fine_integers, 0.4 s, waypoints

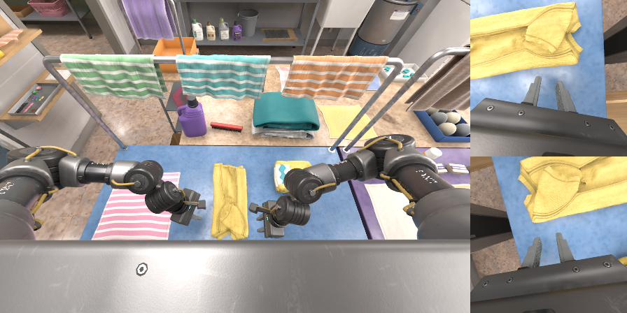R 253 -94 930, 0 31 -95, 100 -1 0, 30. L 297 133 934, 3 -36 -93, -93 32 -15, 30. Base. Head 0 58. Camera 119 0 1627, 53 0 -85, 0 -100 0
25337,-9400,93043,-20593,-20473,-3284,2955,29689,13284,93444,16653,-24015,4698,2956,0,0,0,-13,10134

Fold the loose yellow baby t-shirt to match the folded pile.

25336,-9420,93045,-20590,-20473,-3285,2955,25571,13379,93125,20465,-20615,3195,2956,-9,0,-1,-3,10131
